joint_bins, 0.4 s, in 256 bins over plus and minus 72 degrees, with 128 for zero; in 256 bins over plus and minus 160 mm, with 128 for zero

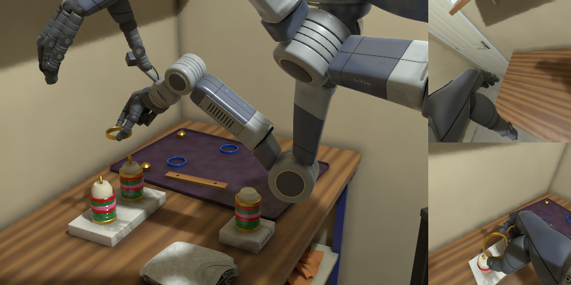R joints 35 14 1 112 -17 -77 70, 439 -507 261, 61 -7 -79, -11 -99 0, 36, tips 15 12 124, 15 82 125, 6 45 66, -10 42 58, -22 41 52. L joints -65 95 44 75 -77 -98 -5, 513 -39 538, 0 0 -100, -100 0 0, 96, tips 15 12 123, 21 -106 124, 4 -106 125, -13 -107 122, -28 -104 102. Torso joints 740. Base. Camera 571 643 721, -27 -88 -40, -95 30 -1

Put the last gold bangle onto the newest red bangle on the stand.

127 114 129 116 125 152 136 56 128 128 128 128 128 128 128 128 128 128 128 128 128 128 128 128 128 128 128 128 128 128 255 128 128 128 128 128 128 128 128 128 128 128 128 128 128 128 128 128 128 128
